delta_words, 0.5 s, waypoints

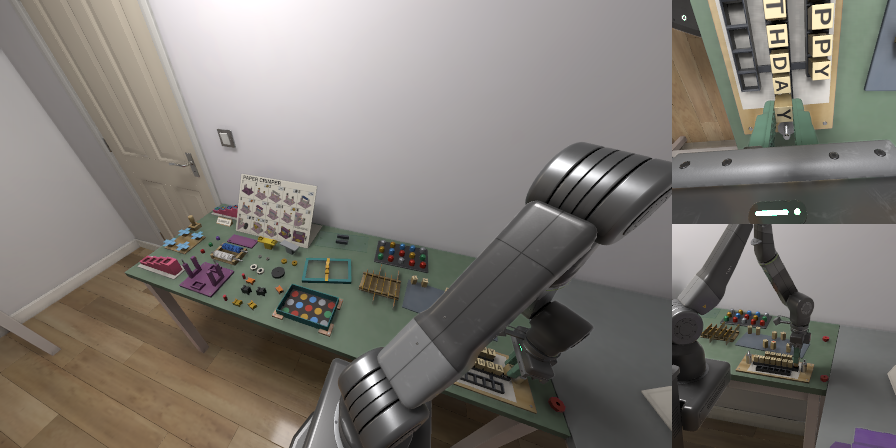R 483 690 253, 0 100 0, 33 0 94, 17. Base. Camera 751, 0 60 80, 100 0 0

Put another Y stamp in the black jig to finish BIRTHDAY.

R down 20 away 1 open 15 B500500500
